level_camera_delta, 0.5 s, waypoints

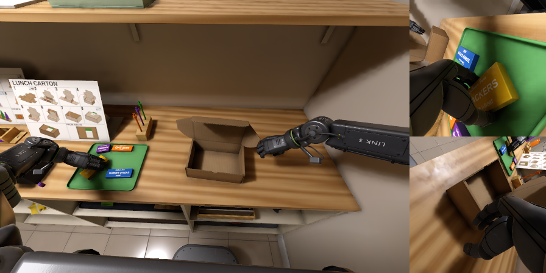R 252 500 325, 15 95 26, -99 15 2, 32, tips 12 17 104, 18 62 106, 4 62 106, -10 62 102, -23 64 92. L -504 614 336, 9 94 33, -97 0 25, 58, tips 13 -9 105, 17 -82 106, 3 -77 105, -10 -78 102, -23 -78 90. Base. Head 3 50. Camera 633, 0 77 64, 100 0 0

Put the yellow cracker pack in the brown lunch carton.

R500500500500500500499t500500500i500501500r500499500l500500500 L520446501500478500479t500489499i500505501m500509499r500502500l500503501 B500500500
